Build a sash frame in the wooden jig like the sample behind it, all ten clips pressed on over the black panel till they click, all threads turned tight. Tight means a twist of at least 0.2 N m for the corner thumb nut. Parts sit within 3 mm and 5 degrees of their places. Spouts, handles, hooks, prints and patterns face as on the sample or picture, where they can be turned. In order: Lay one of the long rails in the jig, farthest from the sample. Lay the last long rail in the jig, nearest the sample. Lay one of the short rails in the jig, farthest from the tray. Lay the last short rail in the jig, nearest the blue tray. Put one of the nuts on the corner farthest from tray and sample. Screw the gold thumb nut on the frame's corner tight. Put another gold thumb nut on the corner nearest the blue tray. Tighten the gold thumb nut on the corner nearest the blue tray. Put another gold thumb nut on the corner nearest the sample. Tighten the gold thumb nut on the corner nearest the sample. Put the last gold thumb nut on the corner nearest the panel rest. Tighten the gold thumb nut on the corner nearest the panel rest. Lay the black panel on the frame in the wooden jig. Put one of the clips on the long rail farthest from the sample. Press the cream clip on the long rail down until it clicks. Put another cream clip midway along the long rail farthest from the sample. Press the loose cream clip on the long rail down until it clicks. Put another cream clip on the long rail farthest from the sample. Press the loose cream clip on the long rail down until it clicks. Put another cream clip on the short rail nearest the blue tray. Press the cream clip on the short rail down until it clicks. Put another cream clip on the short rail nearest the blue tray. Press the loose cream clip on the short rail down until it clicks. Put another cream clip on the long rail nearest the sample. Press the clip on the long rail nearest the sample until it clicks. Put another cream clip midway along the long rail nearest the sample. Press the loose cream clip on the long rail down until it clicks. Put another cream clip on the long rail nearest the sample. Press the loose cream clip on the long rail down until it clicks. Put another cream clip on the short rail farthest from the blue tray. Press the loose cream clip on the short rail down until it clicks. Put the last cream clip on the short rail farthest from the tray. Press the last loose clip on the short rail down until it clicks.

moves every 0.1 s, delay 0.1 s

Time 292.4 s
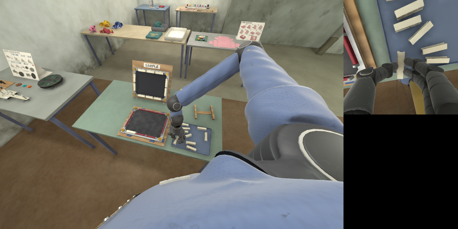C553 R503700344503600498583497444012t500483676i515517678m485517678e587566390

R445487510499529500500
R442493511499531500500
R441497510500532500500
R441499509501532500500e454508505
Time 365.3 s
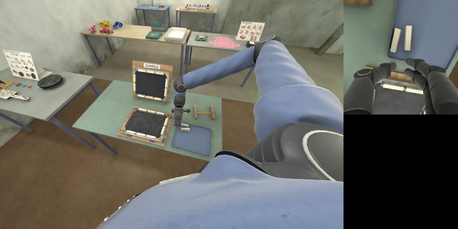C553 R517699376499600498492498400022t500477677i515522678m485521678e612560380

R536512483499498500500
R523508489
R510504494
hold
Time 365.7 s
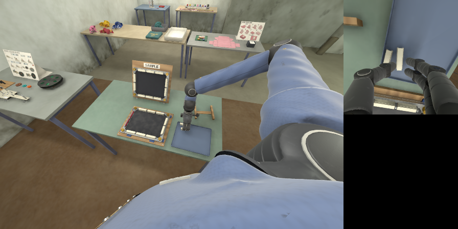C553 R528703372499600497494497400022t500477677i515522678m485521678e622561375

hold
hold
R500504499500499499500
R500510499
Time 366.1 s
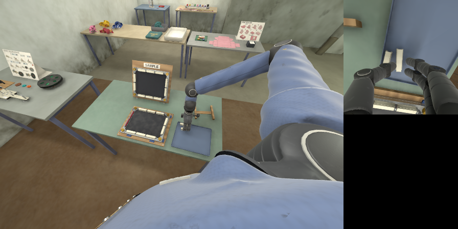C553 R528704372500600497495497400022t500477677i515522678m485521678e621562375

R500515499
R500516499
R499513499
R499508499500500500500t500504500i500495500m500495500
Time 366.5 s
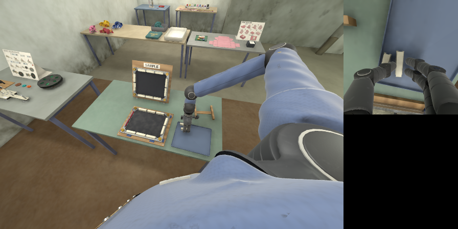C553 R528711371500600497495497400022t500477677i515522678m485521678e620566375

R499504499t500505500i500494500m500494500
Rt500505500i500494500m500494500
Rt500501500i500499500m500499500
Rt500504498i500496498m500496498
Rt500509496i500493497m500493497
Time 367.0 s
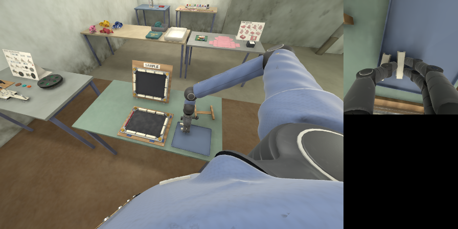C553 R528712372500600497495497400014t500480677i515517679m485517679e619566376

Rt500512495i500491496m500491496
hold
R500496498i500491497m500491497
R500492498
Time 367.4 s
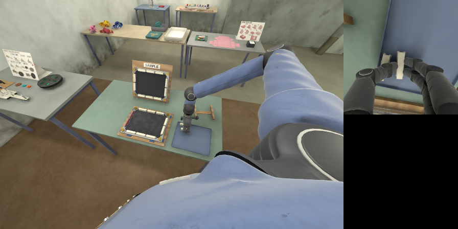C553 R528712371500600496495496400012t500481676i515516678m485516678e619566375

R495484500500499500500e500491501
R488476502500496500500e493486505
R476471505500492500500
R462471509500488500500
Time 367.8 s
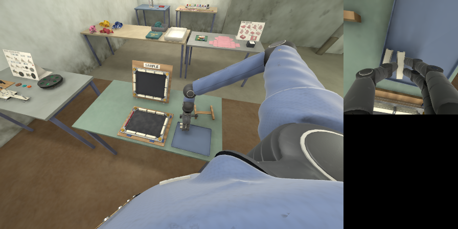C553 R523703373500600497501497400012t500481676i515516678m485516678e616561378

R450476513500485500500
R442485515500482499500
R439492515500480499500e440494524
R439496515500480500500e440495520
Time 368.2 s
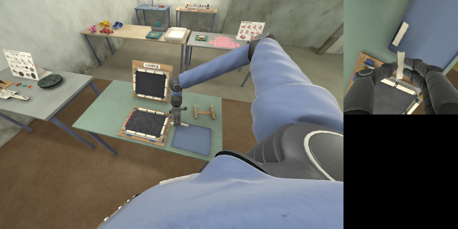C553 R501696380501600496526496404012t500481676i515516678m485516678e594557388

R439497516500480501500e439497516
R439498516500480501500
R439499515500480500500
R439499515501480500500
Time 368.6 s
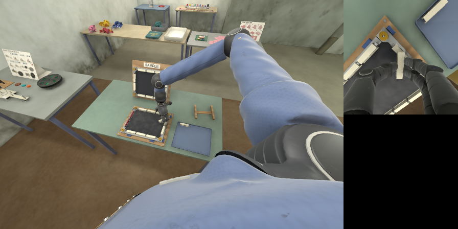C553 R476696387502600496553495416012t500481676i515516678m485516678e568556394

R437498516501480501500
R438498516501480501500e440498501
R439499516501480501500e440497498
R439498516501480501500
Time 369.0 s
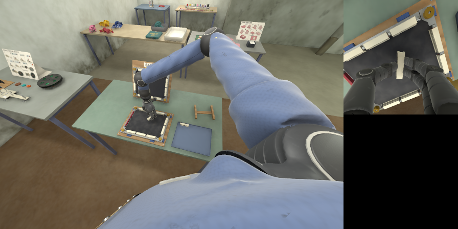C553 R449697395503600496576496436012t500481676i515516678m485516678e541556395

R440500515500481500500
R439500515501481500500
R441502515501481501500
R444504515501481501500
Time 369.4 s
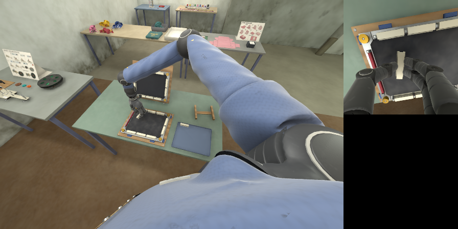C553 R424698402504600496591495460012t500481676i515516678m485516678e515557391

R454506512501485501500
R469505507501490501500
R483503503501494501500
hold
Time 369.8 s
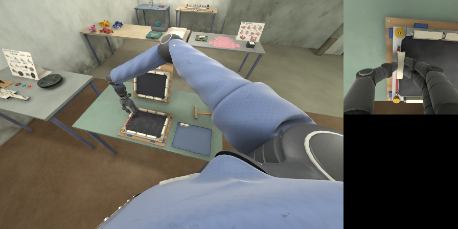C553 R410701407504600497597496476012t500481676i515516678m485516678e500559386

R500499500
hold
hold
hold
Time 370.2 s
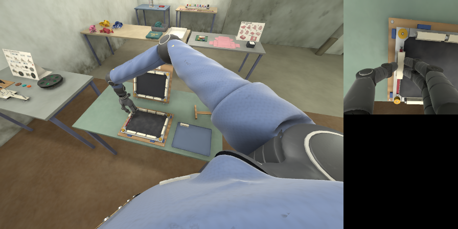C553 R409701407503600497597496476012t500481676i515516678m485516678e499559386

R500502499
R500506499500501500500
R501510499
R500512499
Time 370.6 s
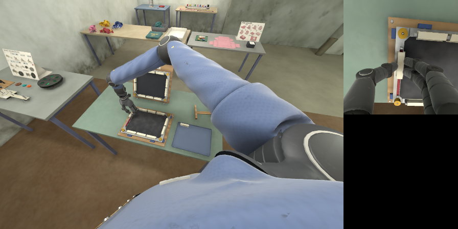C553 R410704407503600497597496476012t500481676i515516678m485516678e499562386

R500510500
R500507499t500508497i500494498m500493498
Rt500503499i500498499m500498499
Rt500499500i500501500m500501500
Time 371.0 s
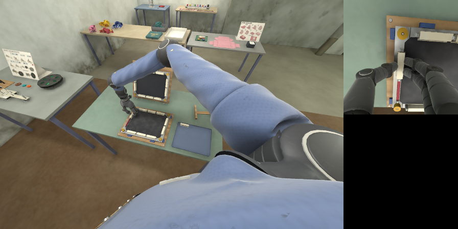C553 R410706408503600497597496475013t500481676i515516678m485516678e498564385

R499501498t500498500i500502500m500502500
Rt500497500i500503500m500503500
Rt500497500i500503500m500503500
Ri500503500
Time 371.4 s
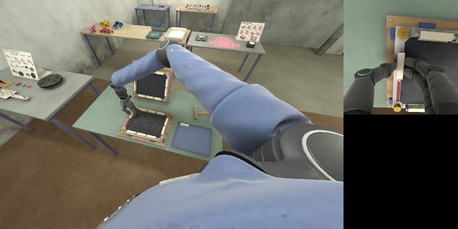C553 R410707408503600497597496475018t500478676i515518677m485518678e498564385

Rt500501500i500503501m500503500
Rt500501500i500503501
R500499498i500503501
R500497498
R501491498i500504501m500500501
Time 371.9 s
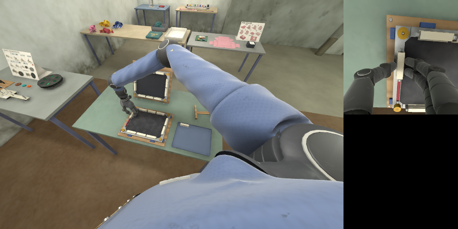C553 R410707407503600497597496476020t500478676i515520678m485521678e498564385

R502486498m500501500
R509486497501501501500t500499500i500501500e513489505
R515492495502501503500i500499500
R514502496502501502500i500499500
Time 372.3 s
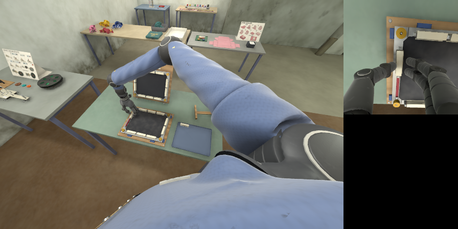C553 R413702407502600499597498475022t500478676i515523678m485522678e505558388

R508510497501501501500
R501514497
R501518497t500499501
R503518497t500498502
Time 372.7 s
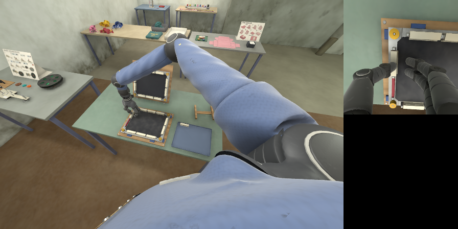C553 R414703407499600501596502474021t500479674i515522678m485522678e507560389

Rt500496503
Rt500495504
Rt500495505
R504515497t500494505
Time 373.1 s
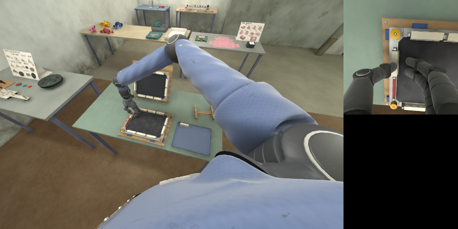C553 R414703408497600501596503474020t500480674i515522678m485522678e508560390

R504511497t500494505
R505505496t500493505
R506494496499501496500t500493505
R510484495499503497500t500492503i500502500m500502500
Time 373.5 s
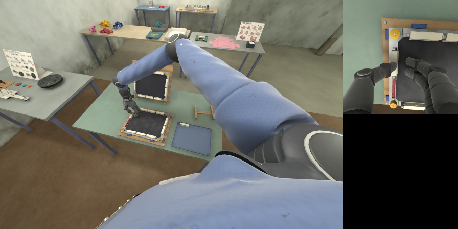C553 R415702407498600501596502474023t500476678i515522678m485522678e509559390

R523481492499509498500t500496501
R539483488500516498500t500501498
R554491484500522499500t500504497e548498512
R562497483499525499500
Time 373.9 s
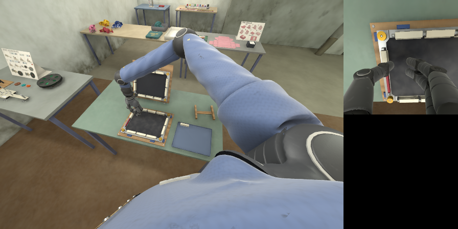C553 R428696403500600500591500458029t500472679i515524678m485524678e525555393

R566500483498527499500
R564501483498527499500
R565501482499527499500
R564499482499527499500e562504499
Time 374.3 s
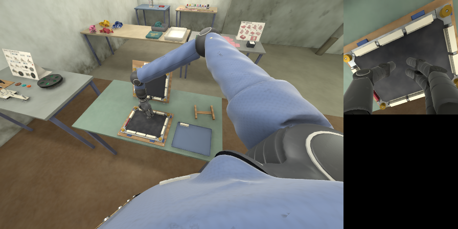C553 R455696395500600499567499426026t500475677i515524678m485524678e553557395

R564498483499527499500
R565499483499527499500
R565499483499527499500
R565500483498526499500e564503485
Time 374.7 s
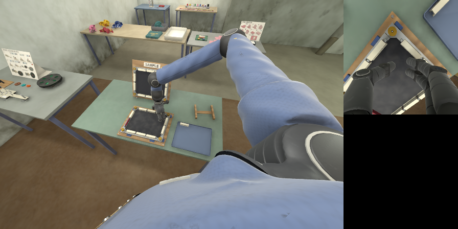C553 R482695388500600499533499406027t500475677i515524678m485524678e581558392

R565501483498527499500e567503481
R563503483499526500500e566504477
R561509483499525499500e563508475
R555512485499522499500e554508475
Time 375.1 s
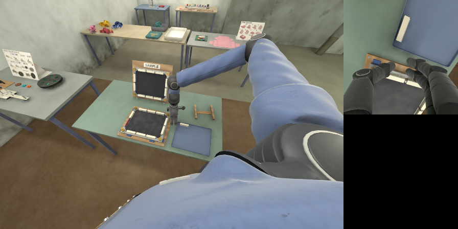C553 R509697381499600497494497400027t500475677i515524678m485524678e608560382

R542513488499517499500e539507480
R525509492500511500500
R511504497500506500500
hold
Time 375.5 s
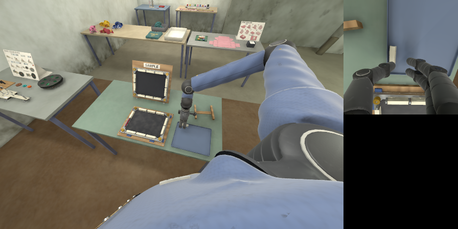C553 R525702377499600497472497404027t500475677i515524678m485524678e620563376

hold
hold
R501502502497499500500
R502506506494499501500
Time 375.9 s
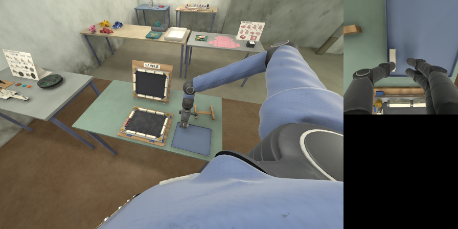C553 R525703377499600496471496404027t500475677i515524678m485524678e620563376

R502509507493499502500
R501510506494499502500
R500508503
R499505500
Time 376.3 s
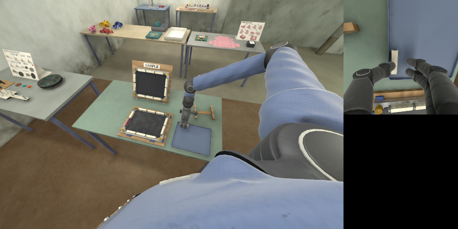C553 R526707380497599487473486405027t500475677i515524678m485524678e619565375

R499502496
R498500493
R498499491
R497499490
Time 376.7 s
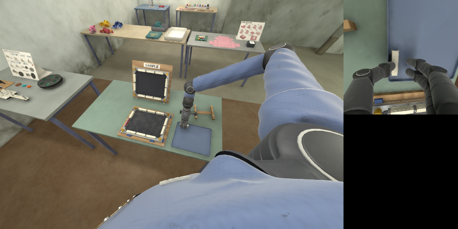C553 R525708378497599487473486405027t500475677i515524678m485524678e619566376

R497499489
R497499488
R497499489
R497498491
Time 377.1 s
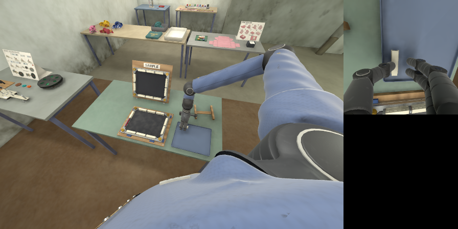C553 R524708374497599487473487405026t500475677i515524678m485524678e619566376

R498494496501500500500
R500489501502500500500e503493499
R502489507506500498500
R503492510509500497500
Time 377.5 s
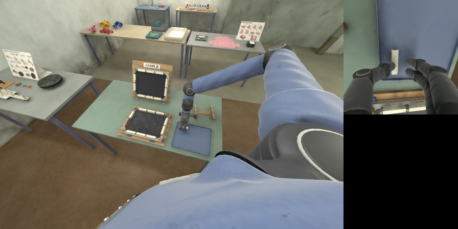C553 R524706374497599489473489404026t500475677i515524678m485524678e619564376

R501495507
hold
R499499499501500500500
hold
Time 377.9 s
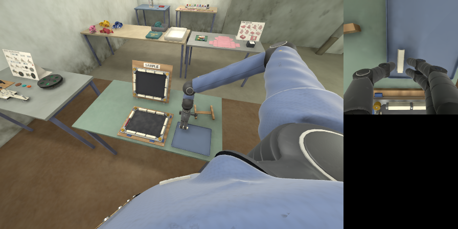C553 R525705377499600496473496404026t500475677i515524678m485524678e619564376

hold
R500503498
R500507498
R500511498
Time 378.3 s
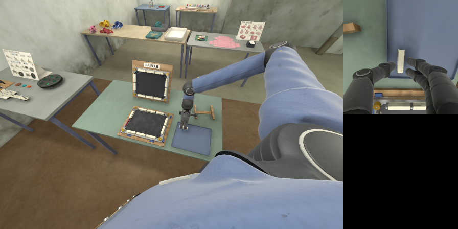C553 R525706377499600497473497404026t500475677i515524678m485524678e619565376

R500513499
R500511498
R500507499t500504500i500495500m500496500
R500503499t500505500m500495500
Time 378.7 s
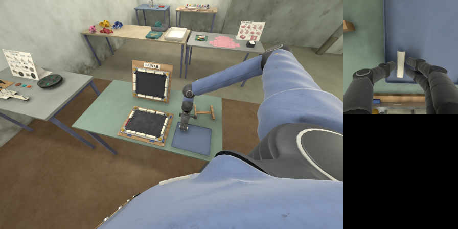C553 R525711376499600497473497404026t500475677i515524678m485524678e618567376

R500501499t500505500i500495500
Rt500505500i500494500m500495500
R499500498t500505500i500495500m500495500
Rt500501500i500498500m500495500
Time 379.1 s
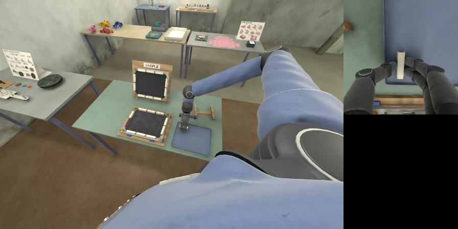C553 R525712377499600497473497404015t500481677i515517679m485518678e618568376

Rt500504498i500497498m500498499
Rt500509496i500494497m500495497
Rt500513495i500491497m500493497
R500499498i500491497m500492497
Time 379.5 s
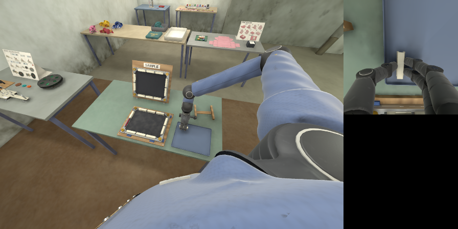C553 R525712377499600497473497404013t500482676i515516678m485517678e618568376

R500495498t500511496
R499489499
R492479499500498500500e498490502
R483472500500494500500e490485507
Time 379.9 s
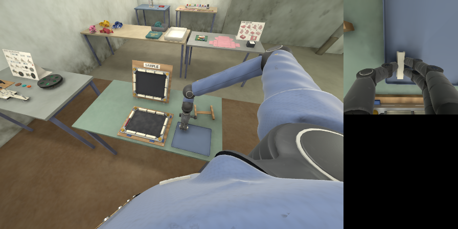C553 R525709376499600497473497404012t500482676i515516678m485517678e618566376

R468471501500489500500e477485514
R455474502500484500500e464489519
R445480503500481500500e451493522
R441487503500479500500e445495522
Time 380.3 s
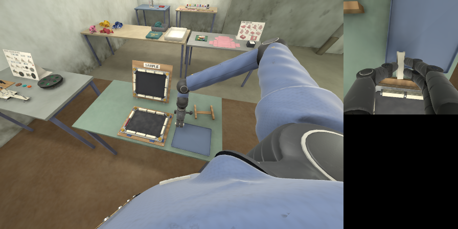C553 R510698378499600497492497400012t500482676i515516678m485517678e603560384

R439494503500478500500e439497521
R437497503500477500500
R437498503500477500500
R437498503500477501500
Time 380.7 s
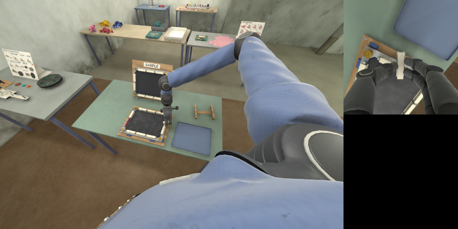C553 R485695380500600496525496403012t500482676i515516678m485517678e576559393

R437499503500477501500e439501507
R438498503501477501500e438496505
R437498503501478501500
R438499503501478501500
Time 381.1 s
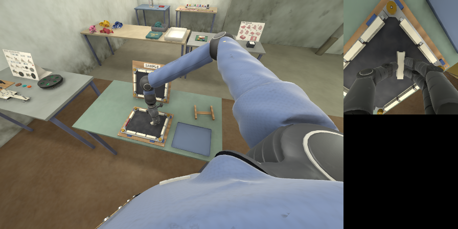C553 R458697382501600496556496417012t500482676i515516678m485517678e549559395

R438497503500477501500
R438499502500477500500
R437500503501477500500e435499489
R438501503501478501500e437497486
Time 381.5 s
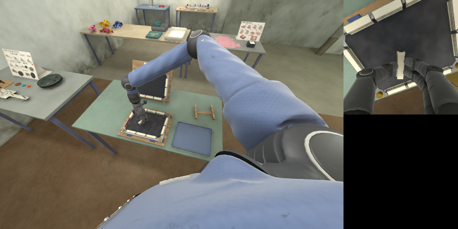C553 R432696385502600496580495440012t500482676i515516678m485517678e522558393

R441503503501479501500
R447504503501481501500
R461506501500485501500
R475504501501491501500
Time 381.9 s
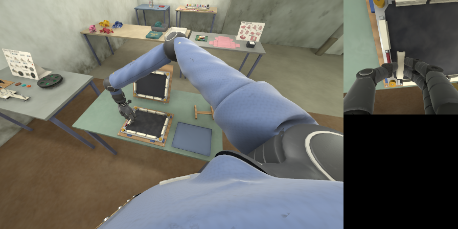C553 R409699387503600496594496467012t500482676i515516678m485517678e500558386

R489502500501496501500
hold
hold
hold
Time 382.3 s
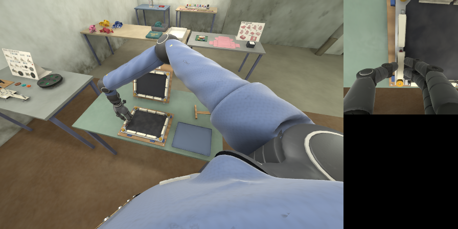C553 R404700387503600497596497472012t500482676i515516678m485517678e497559385

hold
R499502498501500500500
R499505498
R499510498501500500500
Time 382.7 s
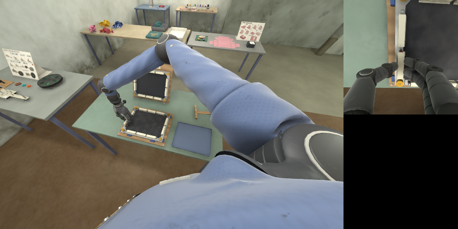C553 R404701387502600497596497472012t500482676i515516678m485517678e497560385

R500512499501500499500
R500511499
R499506499t500508498i500493498m500494498
Rt500503499i500498499m500498499
